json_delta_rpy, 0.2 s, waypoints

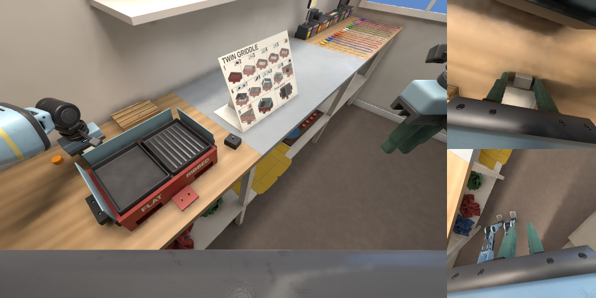R 358 -327 291, 1 0 -100, 0 -100 0, 21. L 541 459 26, 6 5 -100, -75 66 -1, 48. Base. Head 0 50. Camera 138 0 547, 64 0 -77, 0 -100 0

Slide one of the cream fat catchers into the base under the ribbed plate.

{"right": {"position": {"x": 0.0, "y": 0.2, "z": 1.3}, "rotation": {"roll": 0.0, "pitch": -0.2, "yaw": 0.0}}, "left": {"position": {"x": -1.1, "y": 2.9, "z": -10.1}, "rotation": {"roll": 4.0, "pitch": -2.3, "yaw": -0.1}, "grip": 0.10}, "base": {"forward": 0.1, "left": -0.2, "turn_left": 0.0}, "head": {"pan": -0.1, "tilt": 0.0}}
